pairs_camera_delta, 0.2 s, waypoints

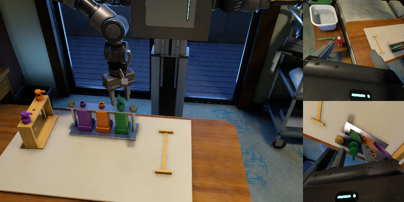R -121 -4 1046, -1 80 60, -84 32 -44, 50. L 464 -88 892, -43 90 -12, -85 -35 40, 110. Base. Camera 820, 1 -79 -61

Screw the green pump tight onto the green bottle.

R: position x=-1 y=+0 z=+0 grip=-34 | L: position x=+0 y=+0 z=+0
